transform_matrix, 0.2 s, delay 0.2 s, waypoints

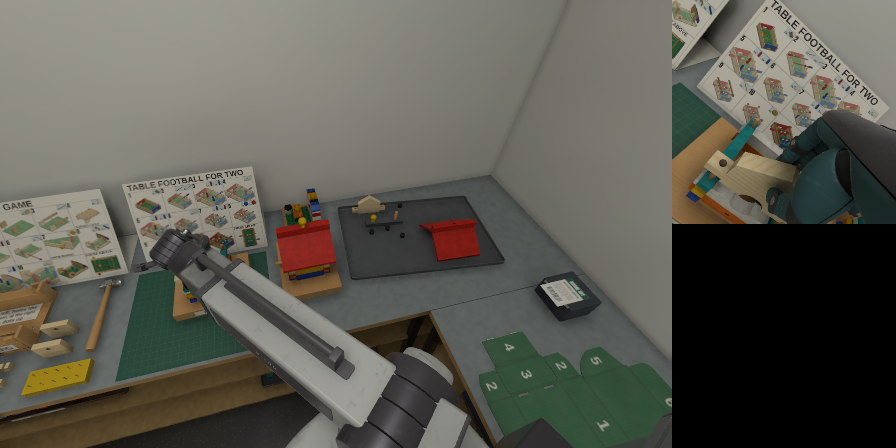R 668 140 208, 3 0 -100, 95 -32 3, 13, tips 14 34 121, 23 62 123, 6 62 122, -8 29 64, -17 31 57. Base. Head -36 46. Camera 19 125 912, 56 -40 -72, -58 -81 0
matrix: 0.317 0.948 0.028 0.668 0.948 -0.317 -0.001 0.140 0.008 0.027 -1.000 0.208; gripper: 0.013; thumb: 0.014 0.034 0.121; index: 0.023 0.062 0.123; middle: 0.006 0.062 0.122; ring: -0.008 0.029 0.064; little: -0.017 0.031 0.057
base: 0.000 0.000 0.000
head: -0.622 0.808

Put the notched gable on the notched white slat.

matrix: 0.321 0.947 0.027 0.668 0.947 -0.321 -0.004 0.138 0.005 0.026 -1.000 0.206; gripper: 0.000; thumb: 0.016 0.052 0.114; index: 0.022 0.052 0.120; middle: 0.005 0.053 0.118; ring: -0.008 0.029 0.063; little: -0.016 0.030 0.059
head: -0.620 0.809
